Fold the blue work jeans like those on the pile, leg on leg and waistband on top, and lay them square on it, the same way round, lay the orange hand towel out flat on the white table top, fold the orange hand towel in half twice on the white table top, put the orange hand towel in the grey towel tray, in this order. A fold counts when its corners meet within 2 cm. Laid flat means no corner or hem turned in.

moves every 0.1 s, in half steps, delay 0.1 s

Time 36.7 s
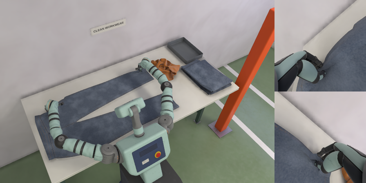C548 R511884652500600500474500597000t514537602i522547605m503548605e562847570 L339885530500600500579500439003t512464601i517450604m504447604e386849447

Lt503484493i500513495m500506498
L502500496t503483492i499514494m500506498
Li499515494
Lt503482491m500506498
hold
Li499516494m501507498
L503500497t503481491
hold
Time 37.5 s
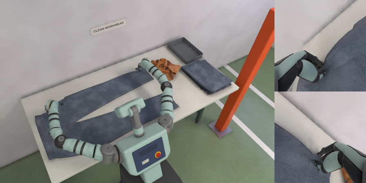C548 R511884652500600500474500597000t514537602i522547605m503548605e562847570 L339885530500600500579500439002t513464602i518450605m504450604e386849446

Li498517493m500507497
Lt503480490
hold
hold
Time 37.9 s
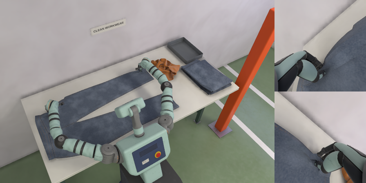C548 R511884652500600500474500597000t514537602i522547605m503548605e562847570 L339885530500600500579500439001t512464602i515450605m504450604e386849446

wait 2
R502490496 L500496494
R503482494503498500500 L502490493501500501500
R503472492 L505480493503502503500
R506464489504498502500 L506472492503502503500
